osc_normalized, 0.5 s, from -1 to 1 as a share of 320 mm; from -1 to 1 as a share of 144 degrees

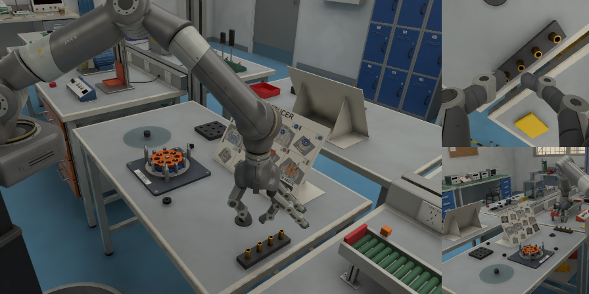R 296 -605 123, 2 -4 -100, 36 -93 5, 18, tips 0 -24 175, 30 120 161, 0 17 176, -30 122 159. Base. Camera -371 -853 722, 77 41 -48, 48 -88 2

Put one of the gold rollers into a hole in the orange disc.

[-0.027, -0.061, -0.114, 0.000, 0.002, -0.008, 0.68, 0.000, 0.003, 0.001, 0.000, 0.000, 0.000, 0.000, 0.003, 0.001, 0.000, 0.000, 0.000, 0.000, 0.000, 0.000]
